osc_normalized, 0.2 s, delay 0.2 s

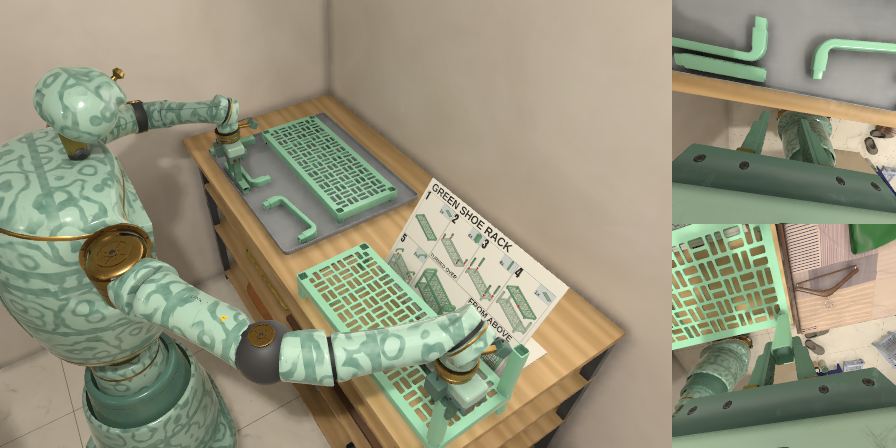R 465 -664 991, 0 0 -100, 1 -100 0, 24. L 462 254 912, 1 0 -100, -5 -100 0, 40. Base. Camera 82 -936 1825, 38 63 -68, 85 -53 -1

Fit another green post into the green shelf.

[-0.001, 0.001, -0.006, 0.000, 0.000, 0.000, 1.00, 0.000, 0.000, 0.000, 0.000, 0.000, 0.000, 0.28, 0.000, 0.000, 0.000]
